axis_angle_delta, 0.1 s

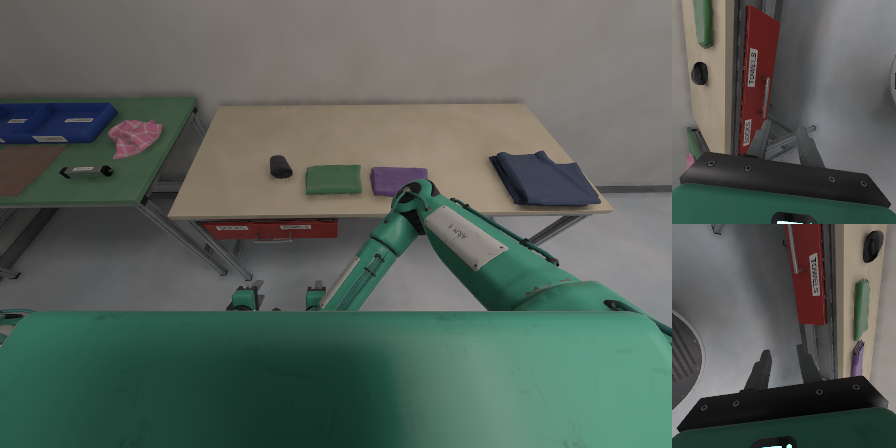R 313 51 821, 71 0 -70, 70 0 71, 37. L 315 229 822, 71 -1 -70, -70 -1 -71, 37. Base. Head 0 57. Camera 123 2 1491, 54 0 -84, 0 -100 0

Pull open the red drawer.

right position: 0.1 0.0 -2.0
left position: 0.0 0.0 -2.0
head: 0.1 0.0
